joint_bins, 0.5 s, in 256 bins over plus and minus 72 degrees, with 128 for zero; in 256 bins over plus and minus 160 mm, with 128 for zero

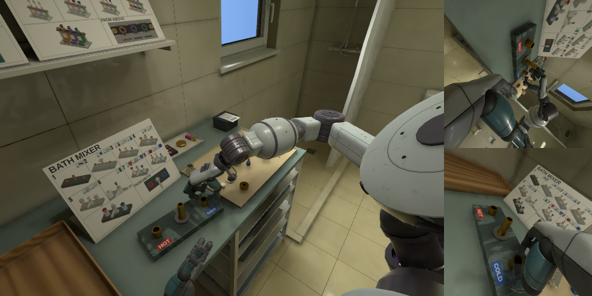R joints 118 43 -82 118 61 -67 45, 701 -12 861, 0 0 -100, 82 57 0, 16, tips 24 32 133, 25 84 136, 9 54 90. L joints 26 28 21 137 108 -71 114, 503 179 972, 7 -85 52, -45 44 78, 119, tips 21 14 152, 30 -130 154, 6 -130 154. Torso joints 288. Base. Camera 236 388 1504, 56 -61 -56, -75 -67 -1

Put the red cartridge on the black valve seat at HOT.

129 128 129 128 129 127 128 27 128 129 128 129 126 128 128 128 129 128 128 128 128 128 128 128 255 128 128 128 128 128 128 128 128 128 128 128 128 128
